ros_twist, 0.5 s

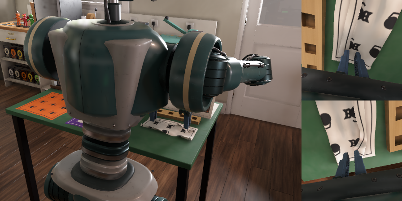R 471 -79 46, 2 0 -100, 100 0 2, 13. L 491 94 27, 3 0 -100, -100 -2 -3, 14. Base. Camera -526 -364 634, 82 38 -42, 43 -90 2

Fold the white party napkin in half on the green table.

right_twist: {linear: {x: -0.017, y: 0.002, z: -0.027}, angular: {x: 0.00, y: 0.00, z: 0.00}}
right_gripper: {position: 0.013}
left_twist: {linear: {x: -0.010, y: -0.006, z: -0.012}, angular: {x: 0.01, y: 0.01, z: 0.00}}
left_gripper: {position: 0.014}
cmd_vel: {linear: {x: 0.000, y: 0.000}, angular: {z: 0.000}}
